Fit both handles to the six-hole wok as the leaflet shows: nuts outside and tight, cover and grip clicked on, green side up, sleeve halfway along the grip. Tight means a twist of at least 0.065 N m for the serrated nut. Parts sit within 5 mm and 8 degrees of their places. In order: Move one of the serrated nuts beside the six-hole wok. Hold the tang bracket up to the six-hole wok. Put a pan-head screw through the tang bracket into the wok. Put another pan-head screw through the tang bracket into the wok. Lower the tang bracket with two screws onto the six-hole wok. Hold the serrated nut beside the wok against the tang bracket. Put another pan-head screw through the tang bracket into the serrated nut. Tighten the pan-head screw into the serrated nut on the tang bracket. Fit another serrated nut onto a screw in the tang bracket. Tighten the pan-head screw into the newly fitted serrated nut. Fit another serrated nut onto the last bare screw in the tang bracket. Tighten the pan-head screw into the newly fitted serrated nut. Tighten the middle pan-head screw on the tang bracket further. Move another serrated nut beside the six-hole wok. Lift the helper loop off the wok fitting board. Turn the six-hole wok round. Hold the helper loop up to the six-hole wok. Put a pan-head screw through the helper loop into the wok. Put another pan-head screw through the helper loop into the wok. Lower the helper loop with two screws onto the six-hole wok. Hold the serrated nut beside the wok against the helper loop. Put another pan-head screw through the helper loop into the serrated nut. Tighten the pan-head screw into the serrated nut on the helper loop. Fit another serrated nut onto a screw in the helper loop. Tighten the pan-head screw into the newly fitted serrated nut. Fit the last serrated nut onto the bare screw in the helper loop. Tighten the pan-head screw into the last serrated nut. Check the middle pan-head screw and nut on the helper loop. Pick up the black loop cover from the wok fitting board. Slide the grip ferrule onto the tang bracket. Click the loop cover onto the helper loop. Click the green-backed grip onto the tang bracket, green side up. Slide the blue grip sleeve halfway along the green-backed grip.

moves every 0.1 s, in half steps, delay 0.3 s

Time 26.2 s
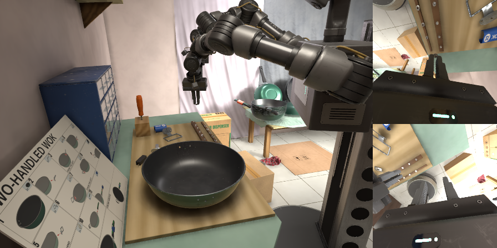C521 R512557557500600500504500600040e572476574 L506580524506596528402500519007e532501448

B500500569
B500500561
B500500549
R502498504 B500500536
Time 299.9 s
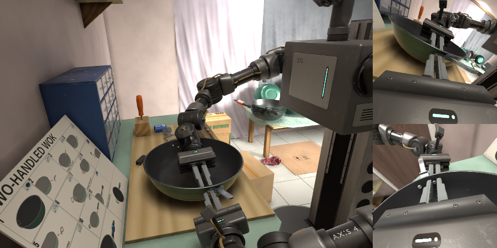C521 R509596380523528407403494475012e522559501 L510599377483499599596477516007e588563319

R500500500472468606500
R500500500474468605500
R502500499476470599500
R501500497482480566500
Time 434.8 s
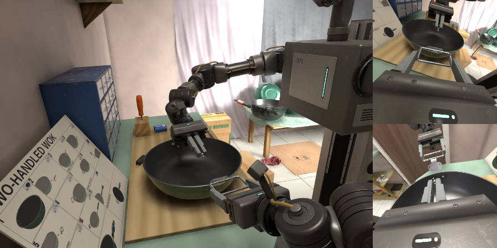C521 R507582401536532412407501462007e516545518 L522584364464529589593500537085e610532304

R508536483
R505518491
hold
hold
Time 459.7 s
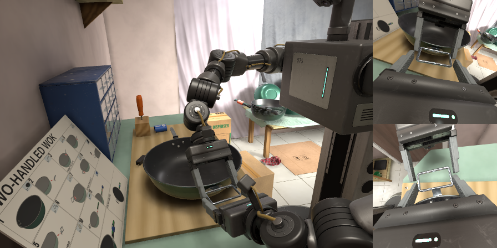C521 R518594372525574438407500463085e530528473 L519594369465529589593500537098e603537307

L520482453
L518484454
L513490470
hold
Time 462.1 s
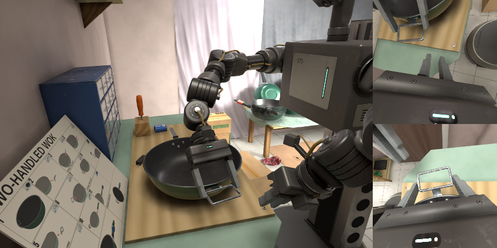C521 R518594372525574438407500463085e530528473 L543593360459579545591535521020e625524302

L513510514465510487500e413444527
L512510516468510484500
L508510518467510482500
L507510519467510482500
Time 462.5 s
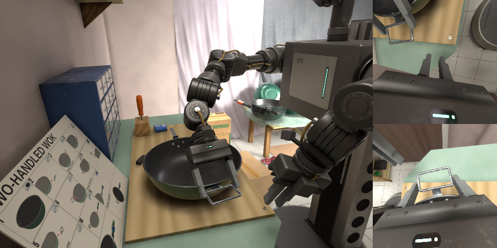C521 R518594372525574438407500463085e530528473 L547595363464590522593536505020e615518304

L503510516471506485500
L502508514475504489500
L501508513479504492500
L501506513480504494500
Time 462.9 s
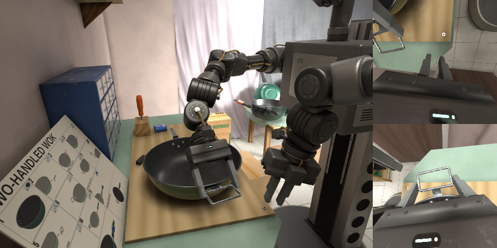C521 R518594372525574438407500463085e530528473 L548597366475597503597525492020e594507313

L500506513480502494500
L500506513480502494500e434478568
L500506513481504493500e441474572
L500506513479504492500e438478580
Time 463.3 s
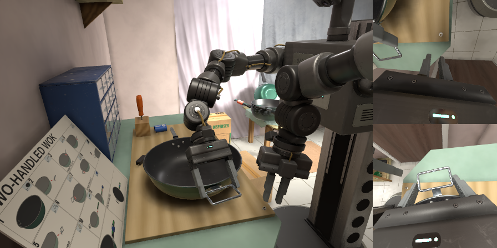C521 R518594372525574438407500463085e530528473 L549599369480597488597518486020e579501325

L499508518473504490500e425488601
L498512523465506487500e415496625
L497512528464510493500e420498645
L499512527466512498500e434498652
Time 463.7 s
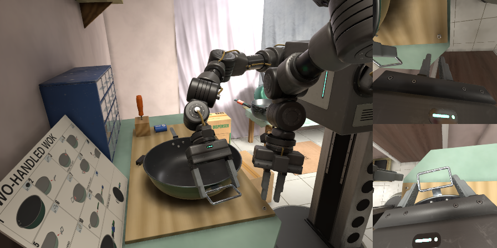C521 R518594372525574438407500463085e530528473 L549600371484595474598511482020e566497340

L501508522473512499500e454498629
L500504513482508499500e475500589
L499502507491504500500e489500547
L501502502
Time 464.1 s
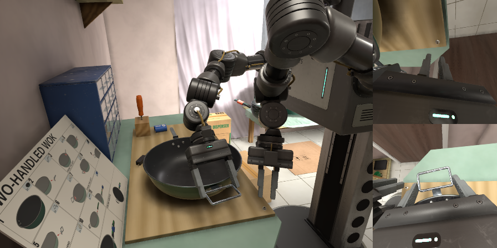C521 R518594372525574438407500463085e530528473 L548603376485587453596502474020e551496368

hold
hold
hold
L500504500
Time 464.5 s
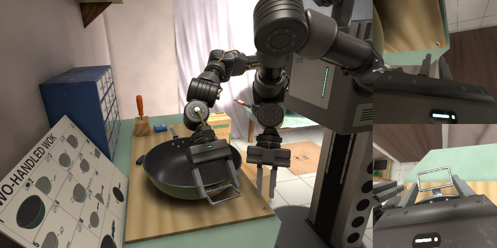C521 R518594372525574438407500463085e530528473 L548603378484584449596500471020e548496380

L502524499
L502544499
L500544500
L500532500
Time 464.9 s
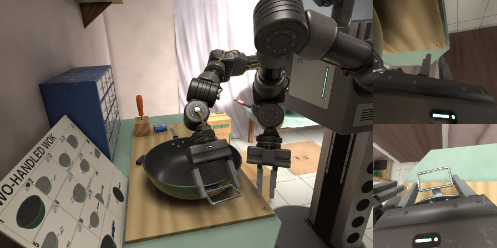C521 R518594372525574438407500463085e530528473 L548604378484584449596500471020e547497380

L501518502
L501510502
hold
hold
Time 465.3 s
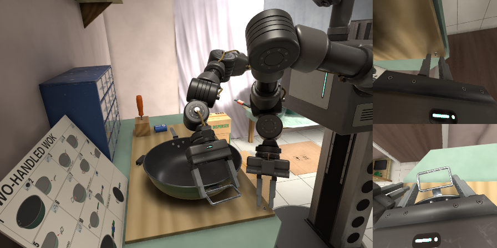C521 R518594372525574438407500463085e530528473 L548612377485584449596500471020e544505381

hold
hold
L500498500500500500480
hold
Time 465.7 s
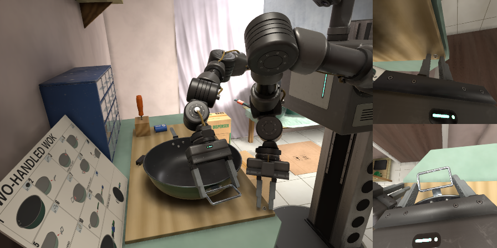C521 R518594372525574438407500463085e530528473 L548613378484584449596500471020e544506381

hold
hold
hold
hold
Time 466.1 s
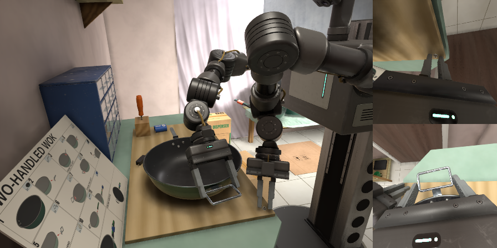C521 R518594372525574438407500463085e530528473 L548613378484584449596500471009e544506381

L502490499503500501500
L502474499508498503500
L501464497517494503500
L500468496526490503500
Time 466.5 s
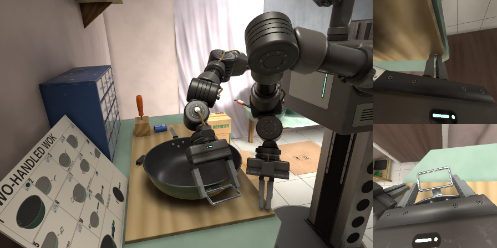C521 R518594372525574438407500463085e530528473 L548613378484585449596500471007e544506381

R500500500 L499476494533488505500
L499480494536488506500
L497478495536492507500e576496364
L497478495538494511500e587512360
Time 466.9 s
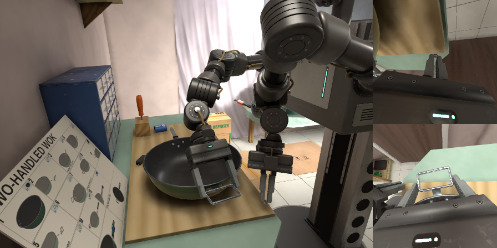C521 R518594372525574437407500463085e530528473 L548606377484590460597506476007e549499370

L495482494539494513500e595530363
L490486493539492513500e602550367
L488490492539494513500e605558385
L484494494538494515500
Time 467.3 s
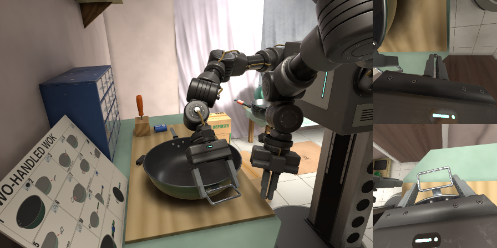C521 R518594372525574437407500463085e529528473 L548603376482596480597515483007e563497343

L482498495535492519500
L478500495533490520500
L474504492533490518500
L470506492535490514500
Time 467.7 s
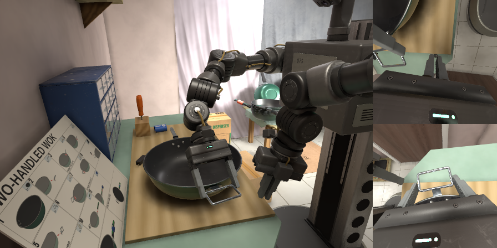C521 R518594372525574438407500463085e529528473 L545600375472596509596529495007e584507320

L470508492537492509500
L469508490538494507500
L470508492539496504500
L470508492538496502500
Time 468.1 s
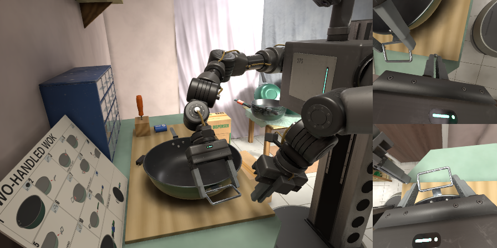C521 R518594372525574438407500463085e529528473 L540601373461587528592538510007e601519308

L469506490539496499500
L469506490539496499500
L470506492539498499500
L469506495539498499500e492522502
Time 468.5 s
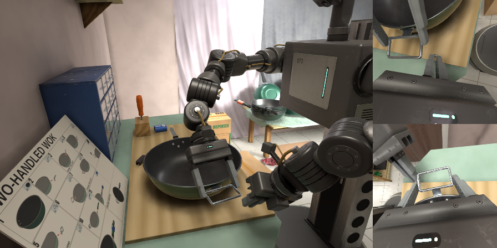C521 R518594372525574438407500463085e529528473 L533603371458576549591535523007e611527304

L468502497539498498500
L470500501538500496500
L472498506540502495500
L475496512540502495500
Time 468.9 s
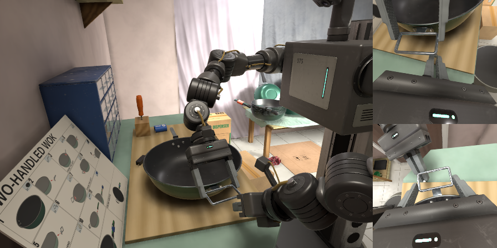C521 R518594372525574438407500463085e529528473 L527604369458561567591526533007e611532304

L473494517540502495500
L469494523537502494500
L470494530532504494500
L475496531524502495500
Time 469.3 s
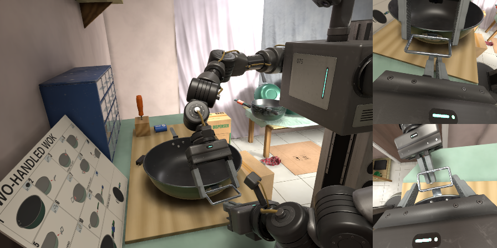C521 R518594372525574438407500463085e529528473 L521603371461542582592512537007e606538306

L483496530514502498500
L489498525
L493498519
hold
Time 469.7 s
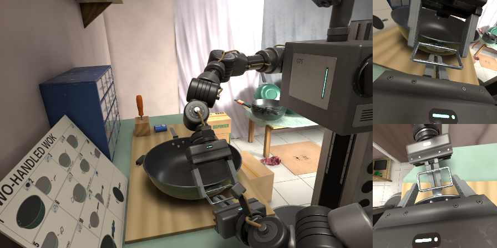C521 R518594372525574438407500463085e529528473 L516603377465526590593500537007e599547309

hold
hold
hold
L500500500
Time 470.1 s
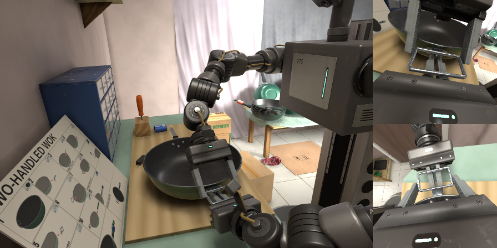C521 R518594372525574438407500463085e529528473 L514602380465525590593500536007e597548310

hold
hold
hold
hold
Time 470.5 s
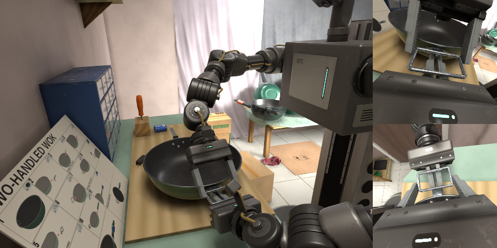C521 R518594372525574438407500463085e529528473 L514602380465525590593500536007e597548310

hold
L499500503
L498498505
L497498508
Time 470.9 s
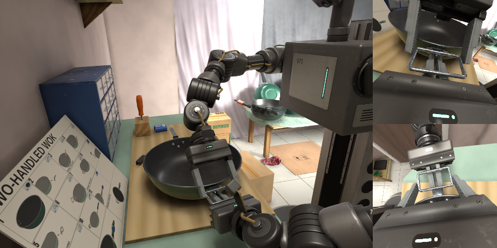C521 R518594372525574438407500463085e529528473 L514602380465525590593500536007e597548310

hold
hold
hold
R502500499498500501511
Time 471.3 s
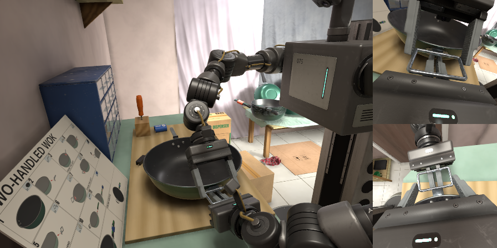C521 R518594372525574438407500463085e529528473 L514602380465525590593500536007e597548310

hold
L499498503
hold
hold
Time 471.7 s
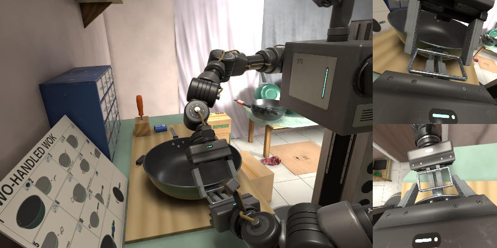C521 R518594372525574438407500463085e529528473 L514602380465525590593500536007e597548310

hold
R490476522
R483452543
R473438561
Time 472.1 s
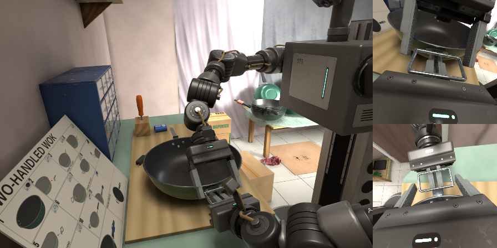C521 R518594372525574437407499463096e529528473 L514602381465525590593500536007e597548310

R472442568
R467444577
R469448585504500498460
R477468599514506496460
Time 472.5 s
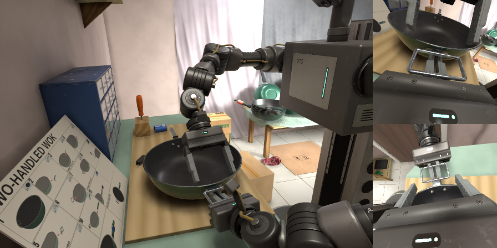C521 R514586381524574437407499463096e525522481 L514602381465525590593500536007e597548310

R487490614524514495460
R494504620529520495460
R493506622531522496460
R493508622531522496460
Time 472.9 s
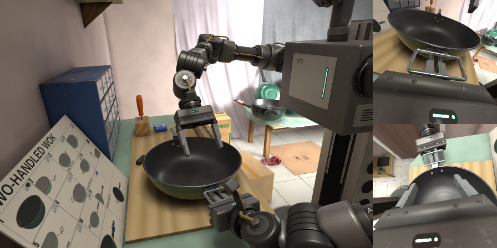C521 R509577399524577440406502466084e520514497 L514602381465525590593500536007e597548310

R493506622530522497470
R494508624530522499500
R493506622530522499500
R493506622531524501500
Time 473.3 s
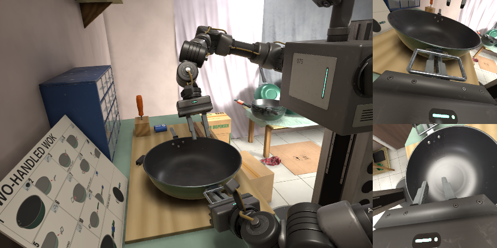C521 R508578423517587454402510482027e519506512 L514602381465525590593500536007e597548310

R493506622529524502500e514464553
R493504622528524503500
R493504622529526504500
R493506622529526504500
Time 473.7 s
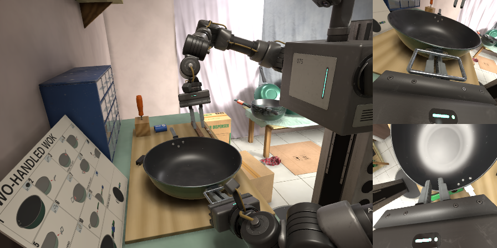C521 R507579448511595470401512501018e520500525 L514602381465525590593500536007e597548310

R493508622529526504500
R492510621526524508500
R494516620523522507500
R495524617515514504500e516498563
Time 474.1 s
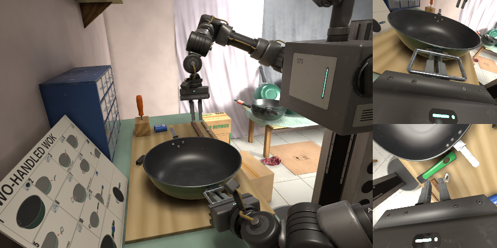C521 R506580473505599487402507520018e523494537 L514602381465525590593500536007e597548310

R496530614
R496536610
R495540608
R495542608
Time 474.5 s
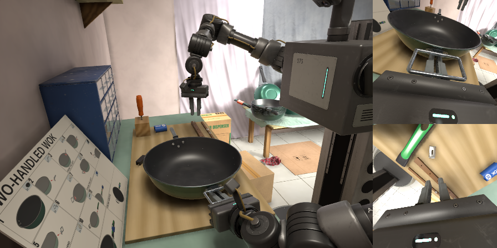C521 R505583493500600499405501532018e527493548 L514602381465525590593500536007e597548310

R496542605
R497542607
R497542603e535530570
R497534583e528522551
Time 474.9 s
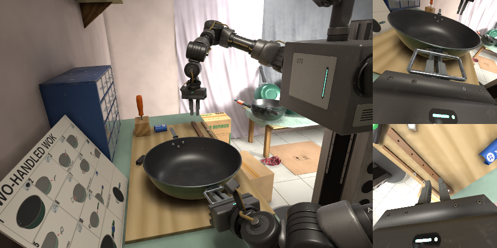C521 R504592518500600499405501532018e531499566 L514602381465525590593500536007e597548310

R496524559
R499512531
hold
hold
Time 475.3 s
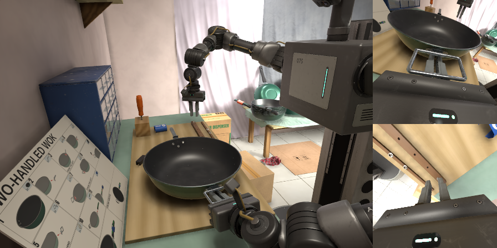C521 R504600537500600499405501532018e538505580 L514602381465525590593500536007e597548310

hold
hold
hold
hold
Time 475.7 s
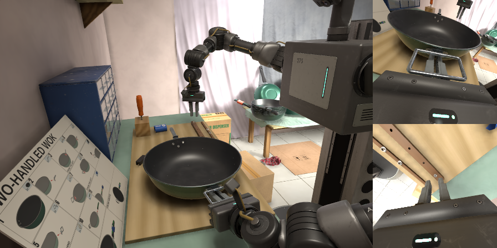C521 R504601540500600499405501532018e540506583 L514602381465525590593500536007e597548310

R497522497e493520499
R496542495e485540496
R497542497
R497526499501500502500
R500514500
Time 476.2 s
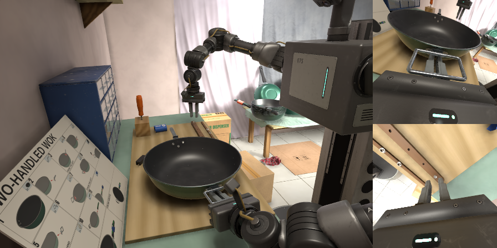C521 R504603539500600500405500532018e539507582 L514602381465525590593500536007e596548310

R502506499
R500504500
hold
hold
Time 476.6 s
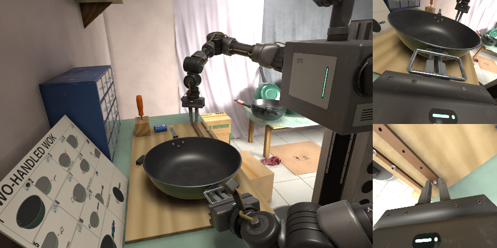C521 R503609539500600500405500532018e537512582 L514602381465525590593500536007e596548310

hold
R500498500
hold
hold
hold
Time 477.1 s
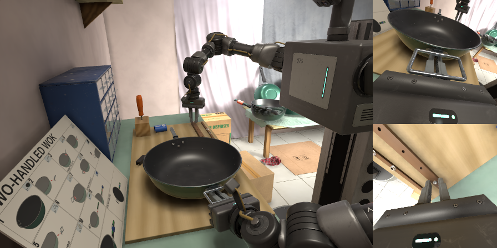C521 R503609539500600500405500532018e537513582 L514602381465525590593500536007e596548310

R500500500500500500482
hold
hold
hold
R501484497
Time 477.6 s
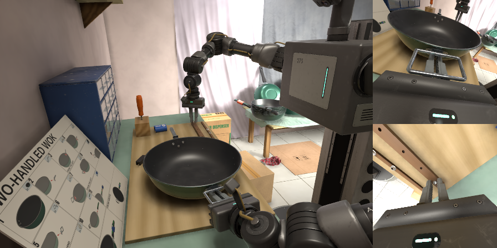C521 R503609539500600500405500532008e537513582 L514602381465525590593500536007e597548310

R500456491497500499500
R501432473493498499500
R503420446488494499500
R504420423487492500500
